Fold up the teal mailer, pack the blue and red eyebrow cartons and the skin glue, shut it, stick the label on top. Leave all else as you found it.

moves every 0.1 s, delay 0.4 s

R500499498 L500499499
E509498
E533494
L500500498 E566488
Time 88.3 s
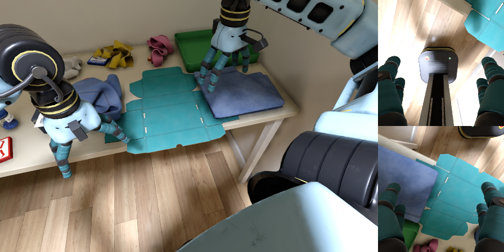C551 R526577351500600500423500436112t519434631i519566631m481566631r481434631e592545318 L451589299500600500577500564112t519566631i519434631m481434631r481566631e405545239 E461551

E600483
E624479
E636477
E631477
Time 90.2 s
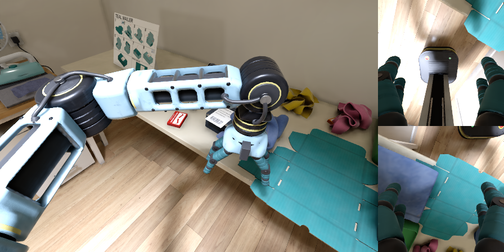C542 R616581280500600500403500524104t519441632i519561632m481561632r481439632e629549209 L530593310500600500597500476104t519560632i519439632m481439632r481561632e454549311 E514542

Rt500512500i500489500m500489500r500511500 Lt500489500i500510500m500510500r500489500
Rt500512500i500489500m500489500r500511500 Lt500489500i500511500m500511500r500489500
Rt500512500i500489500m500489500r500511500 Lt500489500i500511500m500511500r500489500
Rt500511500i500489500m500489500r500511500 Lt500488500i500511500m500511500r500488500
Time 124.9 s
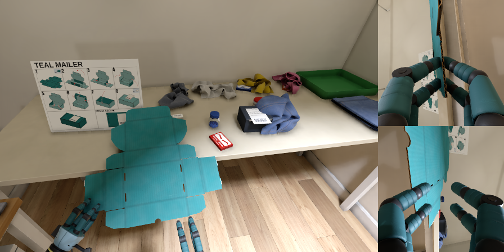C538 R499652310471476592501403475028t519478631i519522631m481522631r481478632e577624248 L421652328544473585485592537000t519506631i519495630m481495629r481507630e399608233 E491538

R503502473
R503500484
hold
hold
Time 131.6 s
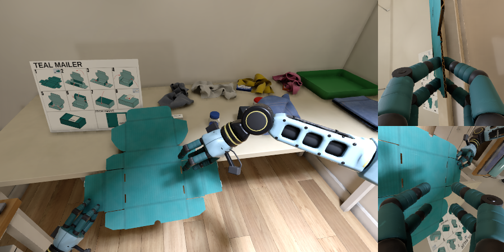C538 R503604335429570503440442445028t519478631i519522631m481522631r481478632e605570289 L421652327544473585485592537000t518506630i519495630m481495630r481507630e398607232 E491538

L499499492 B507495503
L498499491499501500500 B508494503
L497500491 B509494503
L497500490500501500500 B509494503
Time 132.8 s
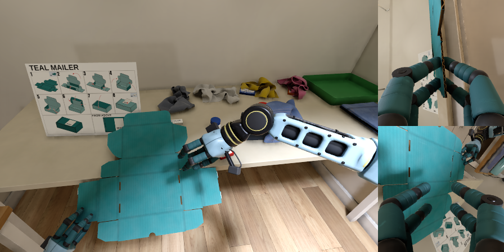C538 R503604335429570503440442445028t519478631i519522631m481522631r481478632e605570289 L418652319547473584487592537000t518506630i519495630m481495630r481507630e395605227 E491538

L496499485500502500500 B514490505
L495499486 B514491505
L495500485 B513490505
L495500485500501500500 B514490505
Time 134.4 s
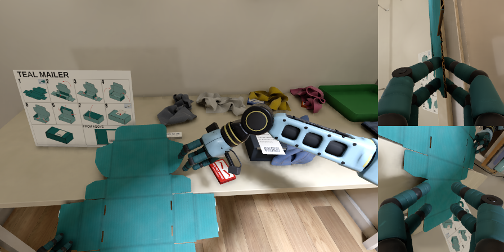C538 R503604335429570503440442445028t519478631i519522631m481522631r481478632e605570290 L412652299552473581489592538000t518506630i519495630m481495630r481507630e389599220 E491538

L495499486 B513490505
L495499486 B513491505
L495499487500501500500t500471479m500536473r500457457 B513491505
L495500487 B512491505
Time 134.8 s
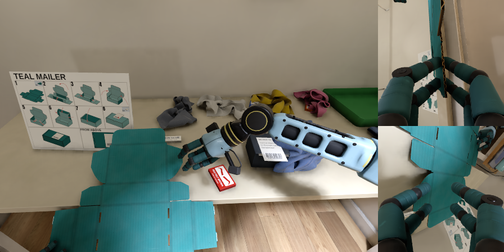C538 R503604335429570503440442446028t519478631i519522631m481522631r481478632e605570289 L410652294553473580489592538000t518506630i519495630m481495630r481507630e388598218 E491538

L495500488500501500500 B511492504
L496499488500501500500 B511492504
L496499488500501500500 B510493504
L496500489500501500500 B510493504
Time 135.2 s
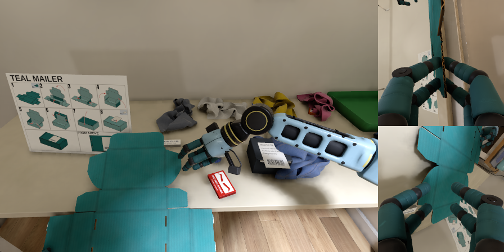C538 R503604335429570503440442445028t519478631i519522631m481522631r481478632e605570289 L408652289555473579490592538000t518506630i519495630m481494630r481506630e388597216 E491538

L496500490 B509493504
L496500490500501500500 B509493503
L497499491 B508494503
L497499491500501500500 B508495503
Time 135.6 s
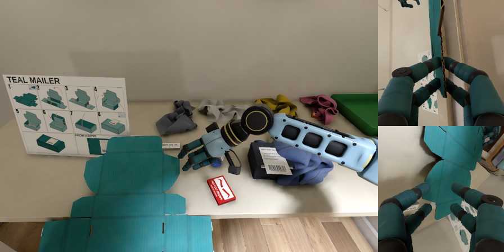C538 R503604335429570503440442445028t519478631i519522631m481522631r481478632e605570289 L407652285556473579491592538000t518506630i519495630m481494630r481506630e387596215 E491538

L497500492 B507495503
L497500493 B506496502
L498499494 B505496502
L498499495 B504497502
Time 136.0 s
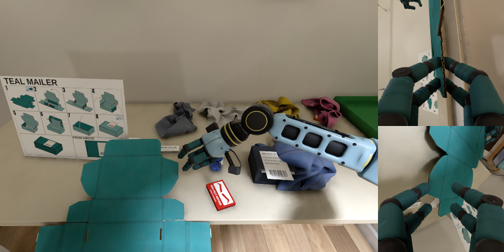C538 R503604335429570503440442445028t519478631i519522631m481522631r481478632e605570289 L405652282556473578491592538000t518506630i519495630m481494630r481506630e387596214 E491538

L499499495 B504497502
L499500496500501500500 B503498501
L499500497 B503498501
hold
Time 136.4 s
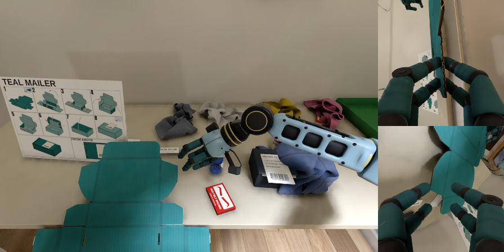C538 R503604335429570503440442445028t519478631i519522631m481522631r481478632e605570289 L404652280557473578491592538000t518506630i519495630m481494630r481506630e387595214 E491538

L500499498
hold
hold
hold
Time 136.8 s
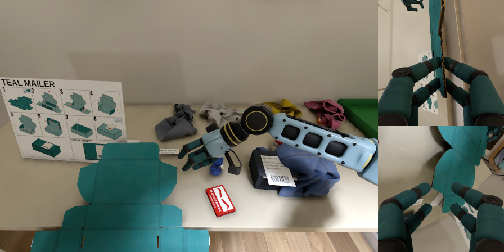C538 R503604335429570503440442445028t519478631i519522631m481522631r481478632e605570289 L404652279557473577492592538000t518506630i519495630m481494630r481506630e387596214 E491538

hold
E508504
E532515
E563531
E590543
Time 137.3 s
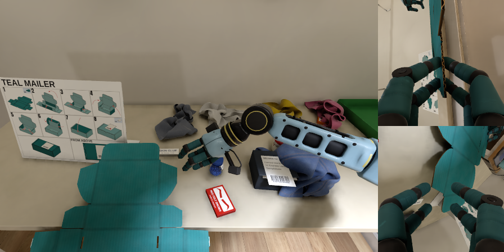C538 R503604335429570503440442445028t519478631i519522631m481522631r481478632e605570290 L404652279557473577492592538000t518506630i519495630m481494630r481506630e387595214 E491538

E598547
E584541
E554526
Lt500472479i500539462m500535473r500458457
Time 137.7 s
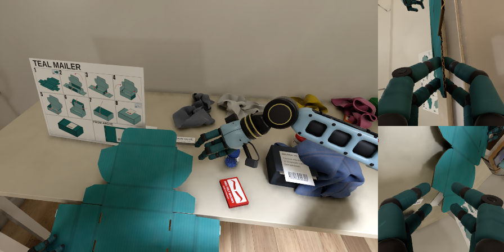C544 R526601333431570518430442459028t519478631i519522631m481522631r481478632e616567268 L417650299572473564500592539000t518506630i519495630m481494630r481506630e387593239 E503544

Li500539463
Li500538463
Li500538464m500535474r500459457
Lm500534474
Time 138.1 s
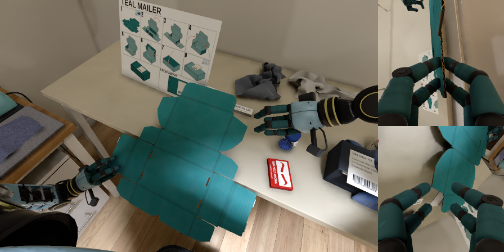C552 R556598324439570537421442481028t519478631i519522631m481522631r481478632e624564235 L442646322587473540511592538000t518506630i519495630m481494630r481506630e396590273 E519552

Lt500473480
R500502498 Lt500472480
R498510493
R496519487501501500500 Lm500535474
R495526483 Lr500458456
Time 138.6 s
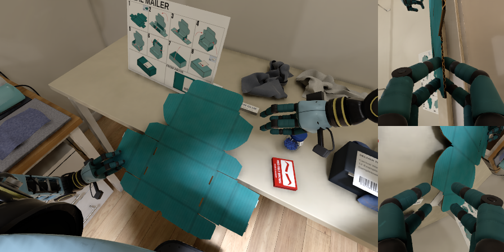C552 R557598323440570538421442482028t519478631i519522631m481522631r481478632e624564234 L443646323588473539511592537000t518507630i519495629m481494630r481506630e397589274 E520552

R494528482502501500500 Lt500471480
R494530484
R494531487
R494532491501501500500
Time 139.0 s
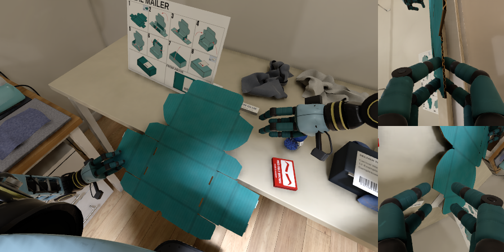C552 R556602321440570538421442482028t519478631i519522631m481522631r481478632e625565231 L443646323588473539511592538000t518507630i519495629m481494630r481506630e397589274 E520552

R493530495501501500500
R488521501
R484510507
R481503510
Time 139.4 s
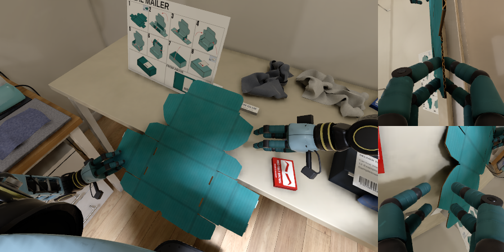C552 R554612316440570540421442482028t519478631i519522631m481522631r481478632e625569228 L443646323588473539511592537000t519507630i519495629m481494630r481506630e397589274 E520552

R480500511e493501520
R480500510
R480500511t500505500i500494499m500494499r500506499 Li500539465m500536473
R479499511
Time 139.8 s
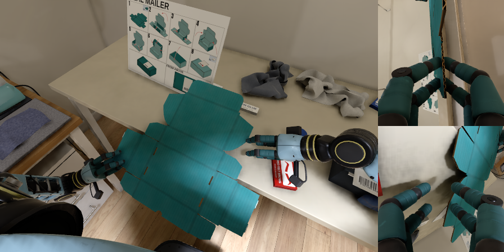C552 R550619317440569541420442482028t519478631i519522631m481522631r481478632e623572231 L443646323588473539511592537000t519507630i519495629m481494630r481506630e397590274 E520552

R480499510t500505500i500495500m500495500
R485499507t500502499i500496499m500496499r500505499
R491498503t500505498i500491497m500491497r500510497
R496498501t500502500i500497499m500497499r500503499
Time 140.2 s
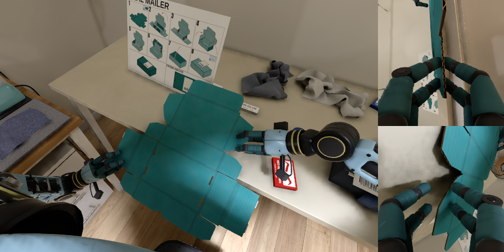C552 R543619321440569541420442482023t519480631i519520631m481520631r481480631e620572238 L443646323588473539511592538000t519507630i519495629m481494630r481506630e397589274 E520552

Rt500505499i500493498m500493498r500507498
Rt500498502i500504502m500504502r500496502
Rt500502501m500504502
Rt500503501
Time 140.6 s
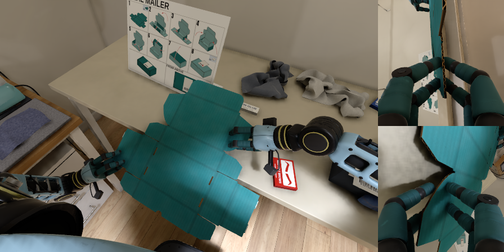C552 R538619324441569541420442482011t519485630i519513629m481513630r481488630e618573242 L443646323588473539512592538000t519507630i519495629m481494630r481506630e397589274 E520552

Rt500505500
Rt500505500r500499500
Rt500505500
Rt500503500
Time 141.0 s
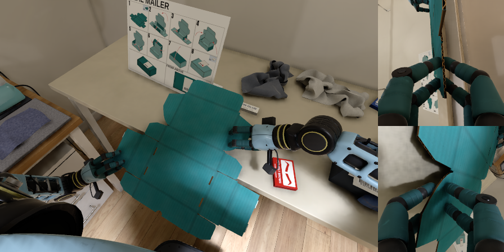C552 R538619324441569541420442482012t519487631i519515631m481515631r481485631e618573242 L443646323588473539511592538000t519507630i519495629m481494630r481506630e397589274 E520552

Rt500503498i500493498m500493498r500507498
Rt500504497i500490496m500489496r500510496
Rt500503498i500492497m500492497r500507497
R501500499t500504498i500493498m500494498r500505498
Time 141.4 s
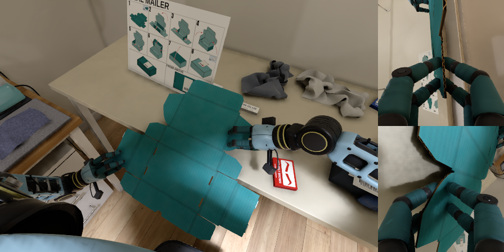C552 R538619324441569541420442482008t519493631i519516631m481516631r481484631e618573242 L443646323588473539512592538000t519507630i519495629m481494630r481506630e397589274 E520552

Rt500505498i500493498m500495498r500505499 Lr500457455
Ri500492497m500494498r500506498
Rr500505498
hold
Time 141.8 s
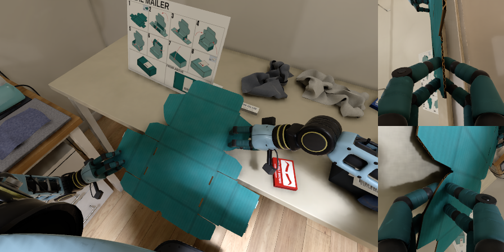C552 R538619324440569541420442482003t519494630i519513630m481511630r481491629e618573242 L443646323588473539512592537000t519507630i519495629m481494630r481506630e397589274 E520552

hold
hold
R499493496502500499500 L499494497
R498486496504500498500 L499488498501499500500
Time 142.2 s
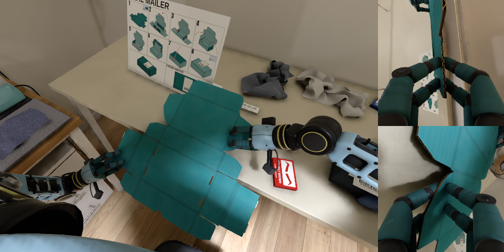C552 R538619324440569541420442482002t519494630i519513630m481511630r481491629e618573242 L443646323588473539512592538000t519507630i519495629m481494630r481506630e397589274 E520552

R502478503506500497500 L503483507501499501500
R508475514507500496500 L510482519502498502500
R513475522507500495500 L515484529502498502500
R515477524508500495500 L517488532503498502500
R513483521507500496500 L515493528
R510489516t500505498i500490496m500494498r500508497 L512496521501498501500
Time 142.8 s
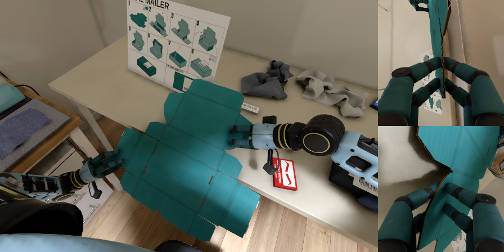C552 R538614324442569544419445479002t519495630i519512630m481510630r481491629e619571242 L444642324588473540511592538000t519507630i519495629m481494630r481506630e394585275 E520552

R507495509503500499500t500506497i500488495m500493497r500509496 L507499513
Rm500492496r500510495
hold
Rt500507497i500487495m500491496r500510495 Lt500471481i500538466r500457454
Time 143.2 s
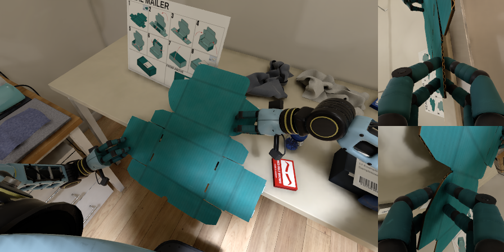C552 R542607332445568549417451475002t519495630i519512630m481510630r481491629e618569244 L449639334588473540509591541000t519507630i519495629m481494630r481506630e396586277 E520552

hold
Rt500506497
R501500500
L501500500500500500500
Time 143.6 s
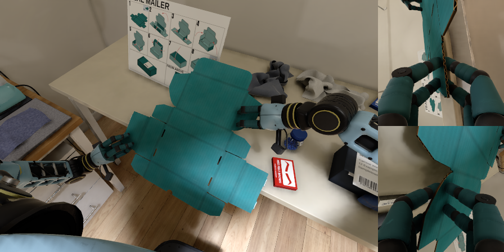C552 R543606335445567550417452474001t519495630i519512630m481509629r481492629e618569245 L450639337587473541508590542000t519507630i519495629m481494630r481506630e396586278 E520552

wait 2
L501500500
Lt500481490i500526483m500524486r500468476
Lt500497499i500505498m500504498r500494497
Lt500502500i500498500m500498500r500502500
L501500500t500503500i500497500m500497500r500504500
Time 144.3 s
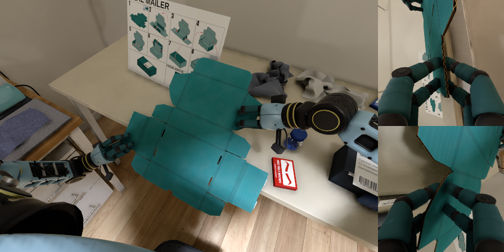C552 R543606335445567550417451474001t519495630i519512630m481509629r481492629e618569245 L450638336587473541509590542000t519507630i519494629m481494630r481507630e396586278 E520552

Rm500492497r500511494 Lt500508500i500493500m500492500r500508500
Lt500511500i500488500m500488500r500511500
Lt500508500i500487500m500488500
Li500492501m500494500
Li500498501
Lt500501501m500500501
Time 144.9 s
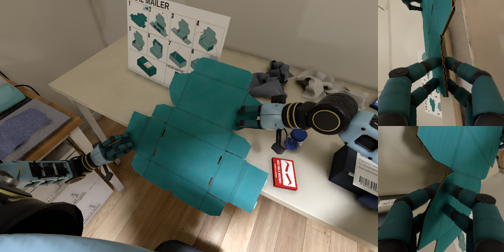C552 R543606334445567550417451474001t519495630i519512630m481509629r481492629e618569244 L450639336587473541508590542009t519514630i519488630m481488630r481513631e396586278 E520552

hold
hold
hold
hold
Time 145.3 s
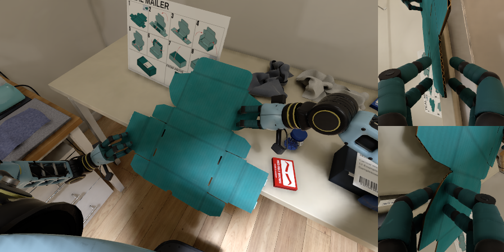C552 R543606334445567550417451474001t519495630i519512630m481509629r481492629e618569244 L450639336587473541508591542024t519520631i519480631m481479631r481520631e396586278 E520552

L497502497500500501500
L489509492
L480516486
L471523480
R501497500501500499500 L468519476t500509500i500490501m500491500r500510501
R503492503502500498500 L472503474t500518500i500482501m500483500r500518501
R505486506504500497500 L479486476501499503500i500484500r500516500
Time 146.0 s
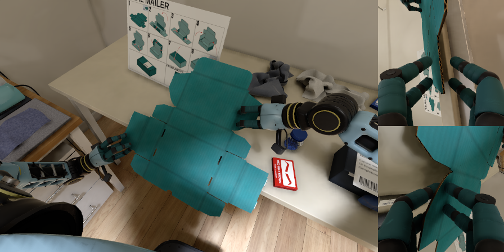C552 R543606334445567550417451474001t519495630i519512630m481509629r481492629e618569244 L447641334587474541508591542024t519520631i519480631m481479631r481520631e396587277 E520552

R506481508506501496500 L488476482505499511500
R507478509507501496500 L496473488508499519500
R506477509507501496500 L502473494511500525500
R504480508506500497500 L507475497513501527500
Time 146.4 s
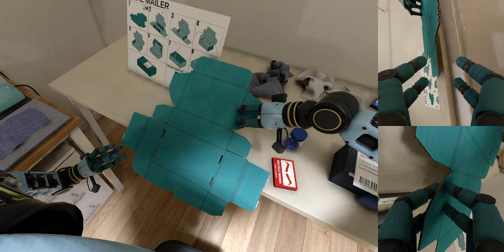C552 R544604335446567551416453473001t519495630i519512630m481510629r481492629e618568245 L437644326587475541507591542053t519535632i519466632m481467632r481534632e395588274 E520552

R498487507 L510475500514501527500
R491493507503501499500 L513476503514502527500m500499500
R486498508 L515476506514502526500
R483499509 L518476508513502526500
